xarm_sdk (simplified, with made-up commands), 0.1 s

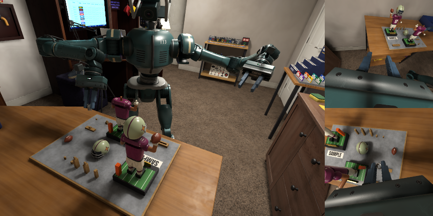R 476 -286 948, 56 -11 -82, -19 -98 0, 15. L 535 346 1062, 51 -67 -54, -79 -61 -1, 40. Base. Camera 1091 -107 1306, -84 17 -51, 15 99 7
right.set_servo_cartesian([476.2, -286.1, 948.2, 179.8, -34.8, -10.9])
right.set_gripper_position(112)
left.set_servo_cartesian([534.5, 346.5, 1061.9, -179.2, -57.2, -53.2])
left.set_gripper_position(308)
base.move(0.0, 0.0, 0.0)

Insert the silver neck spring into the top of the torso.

right.set_servo_cartesian([484.4, -259.9, 980.2, 179.8, -34.8, -1.9])
right.set_gripper_position(0)
left.set_servo_cartesian([534.4, 346.7, 1061.9, -179.2, -57.2, -53.2])
